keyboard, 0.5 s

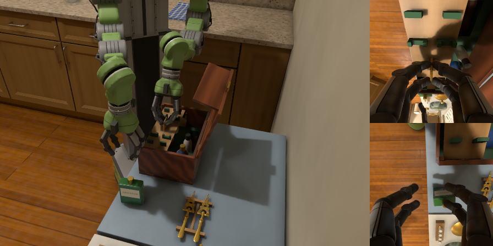R -159 637 691, 0 100 1, 97 1 -25, 47, tips 18 -31 147, 18 32 147, -18 31 147, -18 -32 147. L -45 648 859, -10 93 -35, 97 1 -26, 0, tips 18 8 147, 18 -7 147, -18 -7 146, -18 8 146. Base. Camera 1570, 2 61 79, 100 -3 0

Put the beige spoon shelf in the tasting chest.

R> x1 L> a1 f12 s1
